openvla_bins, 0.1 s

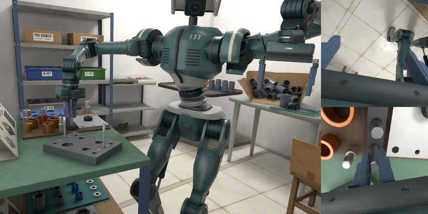R -381 34 1035, -6 97 23, 66 -13 74, 13. L 339 -51 670, -6 97 22, -83 -17 53, 110. Base. Camera 361, 5 -97 -22

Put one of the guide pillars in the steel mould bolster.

128 124 127 128 128 128 0 128 128 128 128 128 128 255 128 128 128
